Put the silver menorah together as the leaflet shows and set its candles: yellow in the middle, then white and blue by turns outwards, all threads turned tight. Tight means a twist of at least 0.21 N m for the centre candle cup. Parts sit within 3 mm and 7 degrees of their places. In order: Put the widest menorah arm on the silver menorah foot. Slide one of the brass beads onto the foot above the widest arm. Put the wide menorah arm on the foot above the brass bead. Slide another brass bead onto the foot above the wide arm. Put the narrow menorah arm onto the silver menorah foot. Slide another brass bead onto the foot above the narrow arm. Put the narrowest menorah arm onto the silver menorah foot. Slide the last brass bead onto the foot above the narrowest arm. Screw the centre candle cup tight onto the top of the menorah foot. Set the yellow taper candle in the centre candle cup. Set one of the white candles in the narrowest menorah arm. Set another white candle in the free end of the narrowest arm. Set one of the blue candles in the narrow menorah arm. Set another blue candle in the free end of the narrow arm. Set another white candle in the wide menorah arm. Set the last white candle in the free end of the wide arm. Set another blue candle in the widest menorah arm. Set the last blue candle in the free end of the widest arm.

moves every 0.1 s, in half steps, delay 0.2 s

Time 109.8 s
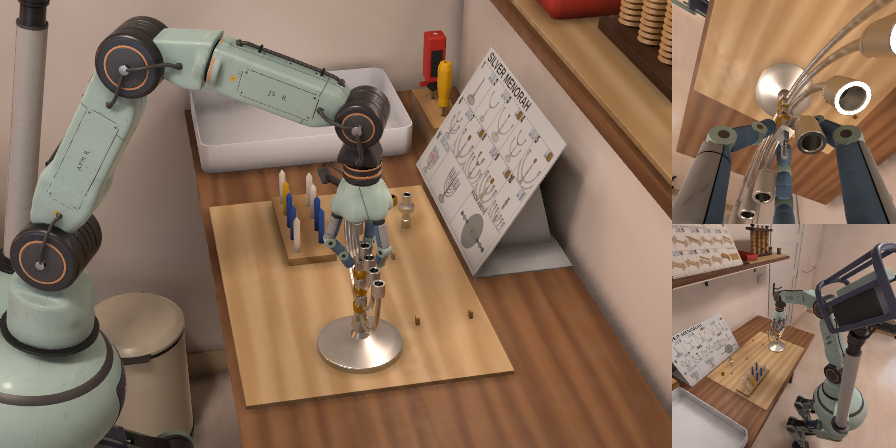C533 R509756615499600499598501519026t500481646i519511645m482511644e426676632

Rt500497501i501501501m499501501
hold
hold
R504500501
R509498502
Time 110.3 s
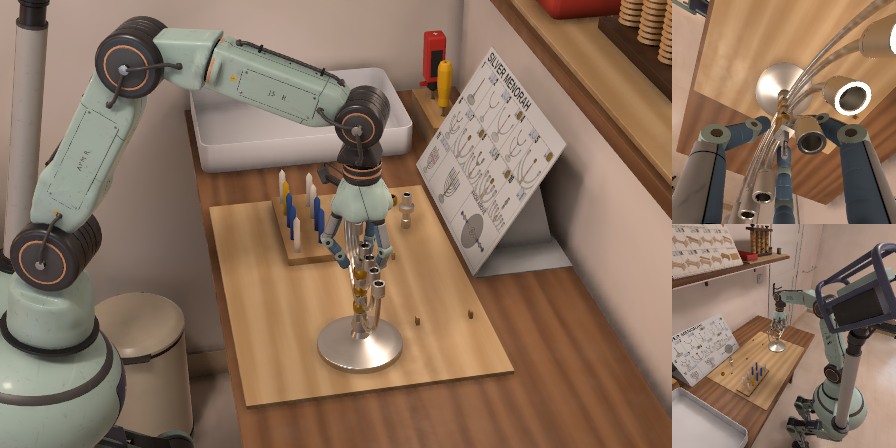C533 R509756615499600499598501519038t500474647i524514646m477513646e426676632

R507478503m499500500
R502454502t500499500m499501500
R501424504
R501408512
